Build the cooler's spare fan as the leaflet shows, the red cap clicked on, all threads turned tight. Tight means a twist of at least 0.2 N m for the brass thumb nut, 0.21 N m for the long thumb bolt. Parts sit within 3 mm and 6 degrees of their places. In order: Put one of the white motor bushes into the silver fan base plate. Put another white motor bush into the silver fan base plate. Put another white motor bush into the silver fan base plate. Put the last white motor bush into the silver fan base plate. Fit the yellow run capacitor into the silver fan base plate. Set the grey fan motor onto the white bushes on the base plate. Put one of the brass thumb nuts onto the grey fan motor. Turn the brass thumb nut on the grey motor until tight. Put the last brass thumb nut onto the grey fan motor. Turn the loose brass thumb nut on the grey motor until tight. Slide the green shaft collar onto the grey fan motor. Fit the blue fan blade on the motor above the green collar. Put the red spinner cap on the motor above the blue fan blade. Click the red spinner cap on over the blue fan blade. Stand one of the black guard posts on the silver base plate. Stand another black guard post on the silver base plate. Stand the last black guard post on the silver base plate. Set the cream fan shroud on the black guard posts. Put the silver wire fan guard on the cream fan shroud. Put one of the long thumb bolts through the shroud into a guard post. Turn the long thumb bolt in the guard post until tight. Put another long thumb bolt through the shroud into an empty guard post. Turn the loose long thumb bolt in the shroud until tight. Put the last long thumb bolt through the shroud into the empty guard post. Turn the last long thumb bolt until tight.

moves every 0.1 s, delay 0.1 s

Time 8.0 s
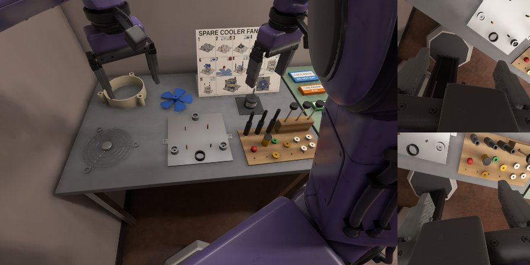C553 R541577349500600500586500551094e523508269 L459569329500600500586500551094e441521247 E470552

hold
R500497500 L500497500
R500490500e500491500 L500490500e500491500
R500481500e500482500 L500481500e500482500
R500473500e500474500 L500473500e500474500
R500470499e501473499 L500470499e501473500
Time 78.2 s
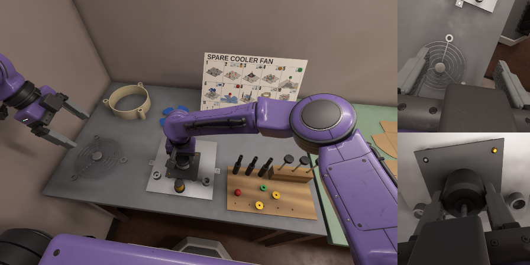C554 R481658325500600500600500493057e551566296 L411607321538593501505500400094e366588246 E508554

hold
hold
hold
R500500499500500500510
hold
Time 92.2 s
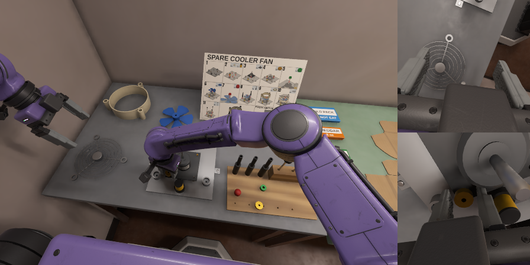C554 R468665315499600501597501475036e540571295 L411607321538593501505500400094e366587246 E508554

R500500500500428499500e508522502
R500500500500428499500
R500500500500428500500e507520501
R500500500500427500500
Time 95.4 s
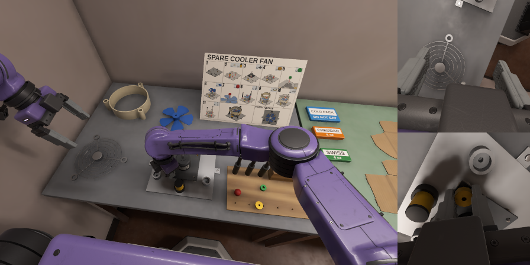C554 R468665315500600500445500583024e547587295 L411607321538593501505500400094e366587247 E508554

R500500500500573500500
R500500501500573500500e494487501
R500500501500573500500
R500500501500572500500e493486500
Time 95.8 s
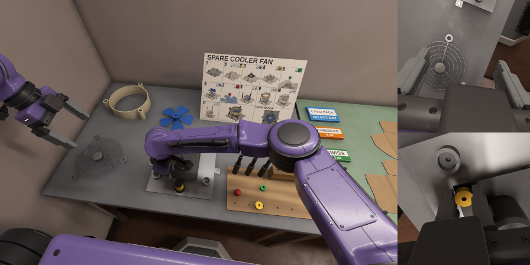C554 R468665315500600500531500595024e545582296 L411607321538593501505500400094e366587247 E508554

R500500501500572500500
R500500501500572500500e492485500
R500500501500573500500
R500500501500573500500e492482497
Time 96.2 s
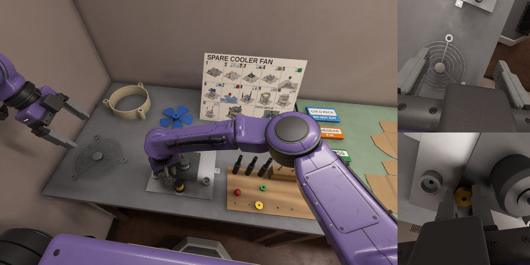C554 R468665315500600500593500536024e542576296 L411607321538593502505500400094e366587247 E508554

R500500501500573500500
R500500501500572500500e489483496
R500500501500568500500
R501500501500548500500
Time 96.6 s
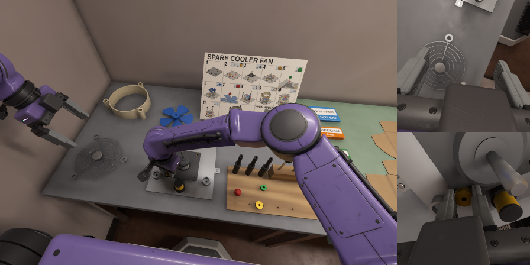C554 R468665315500600500586500449024e539569294 L411607321538593502505500400094e366587247 E508554

hold
hold
hold
hold
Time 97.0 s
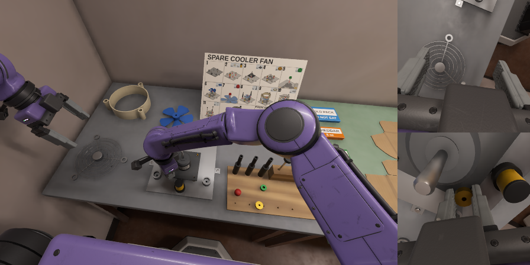C554 R468665315500600500557500418024e537566293 L411607321538593501505500400094e366587247 E508554

R501500501500475500512e506509503
R501500501500450500500
R501500501500431500500e512521506
R500500500500428500500
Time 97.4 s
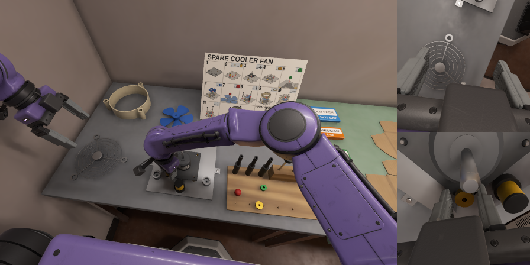C554 R468665315500600500583500444036e538568294 L411607321538593501505500400094e366587247 E508554

R500500499500428500500e511521504
R500500499500428500500
R500500499500428500500e510520502
R500500500500428500500
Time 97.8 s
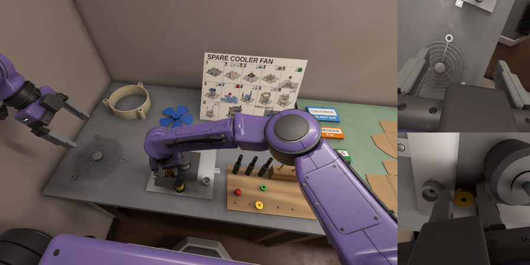C554 R468665315500600500596500529036e542575295 L411607321538593502505500400094e366587247 E508554

R500500500500428500500e509519500
R500500500500427500500
R500500500500427500500e508518499
R500500500500427500500
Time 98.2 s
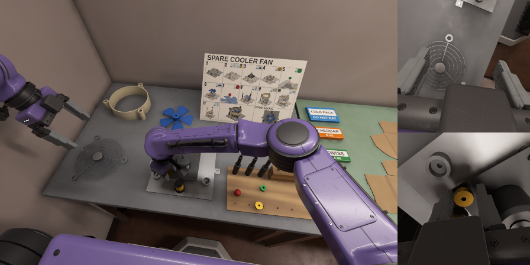C554 R468666315500600500537500593036e545582296 L411608321538593501505500400094e366588246 E508554

R500500500500428500500e505515499
R500500500501428500500e504514499
R500500500500428500500
R500500500500428500500e505515497
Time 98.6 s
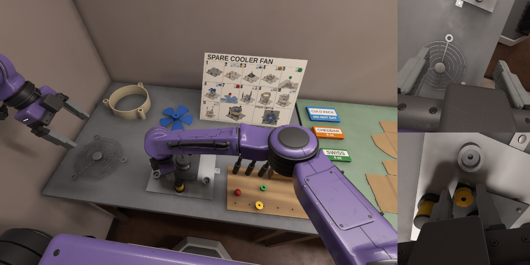C554 R468665315500600500450500587036e546587295 L411607321538593501505500400094e366587246 E508554

R500500500500428500500
R500500500500428501500e504515497
R500500500500427500500
R501500500500427500500e503513497
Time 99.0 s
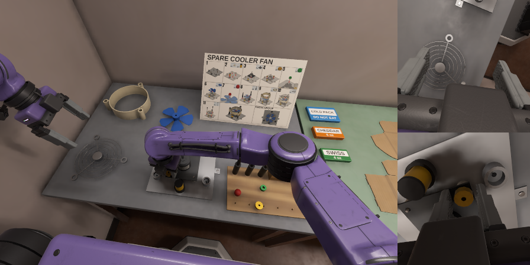C554 R468665315500600500401500516036e547592295 L411607321538593501505500400094e366587246 E508554

R501500500500427500500
R500500500500432500500e503514496
R500500500500453500500
R500500500500477500500
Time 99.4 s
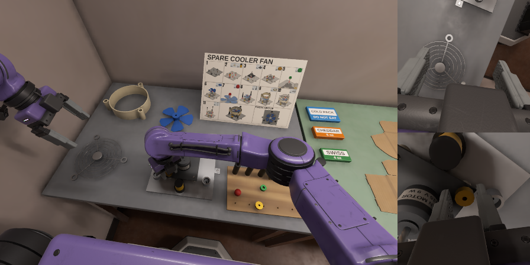C554 R468665315500600500425500434036e548595294 L411607321538593501505500400094e366587246 E508554

hold
R500500500
hold
R500500499500504501482
R500500499500525501500
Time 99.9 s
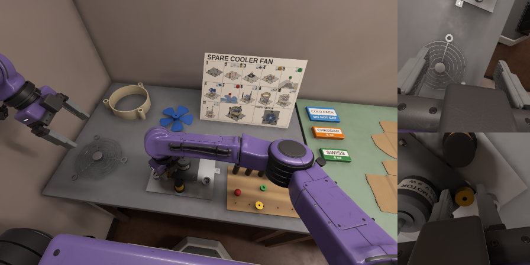C554 R468665315500600500432500426036e548597293 L411607321538593501505500400094e366587246 E508554

R500500500500549500500e500492502
R501500500500566500500
R500500500500571500500e497490503
R500500500500572500500e498489503
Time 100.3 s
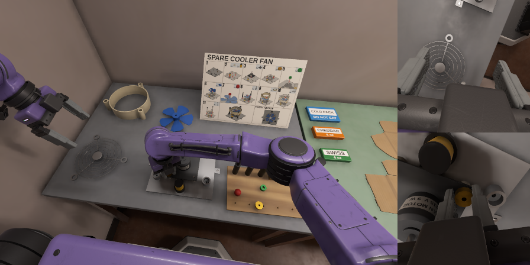C554 R468665315500600500406500465024e548595294 L411607321538593502505500400094e366587247 E508554

R500500500500573500500e498490502
R500500500500573500500
R500500500500573500500e497487502
R500500500500572500500
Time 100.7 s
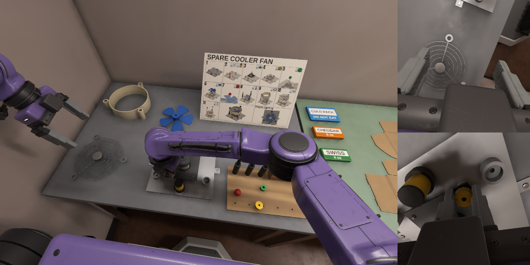C554 R468665315500600500414500552024e547590295 L411607321538593502505500400094e366587247 E508554

R500500500500572500500e496487502
R500500500500572500500e497488501
R500500500500573500500
R500500501500573500500e496486500
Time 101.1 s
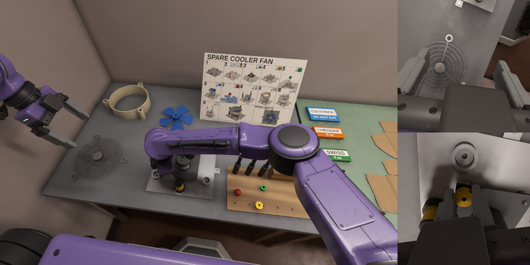C554 R468665315500600500486500599024e546585296 L411607321538593501505500400094e366587247 E508554

R500500501500573500500
R500500501500572500500e494485500
R500500501500572500500
R500500501500572500500e494483499
